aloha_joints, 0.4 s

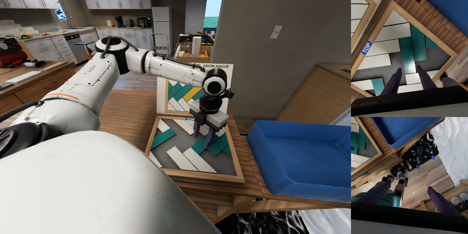R joints -7 138 40 121 -36 85 -131, 300 -223 308, 0 0 -100, 0 -100 0, 128. L joints 104 48 -107 112 96 -81 57, 424 206 85, 0 0 -100, -9 -100 0, 53. Torso joints 397. Base. Head 46 42. Camera 128 60 493, 52 53 -67, 72 -70 0
[1.817, 0.836, -1.865, 1.949, 1.684, -1.407, 0.990, 0.42, -0.115, 2.402, 0.691, 2.106, -0.632, 1.486, -2.291, 1.00, 0.397, 0.000, 0.000, 0.000, 0.800, 0.733]

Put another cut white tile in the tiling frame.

[1.822, 0.837, -1.861, 1.949, 1.690, -1.414, 0.989, 0.42, -0.114, 2.403, 0.691, 2.106, -0.632, 1.486, -2.291, 1.00, 0.397, -0.001, 0.000, 0.003, 0.799, 0.733]
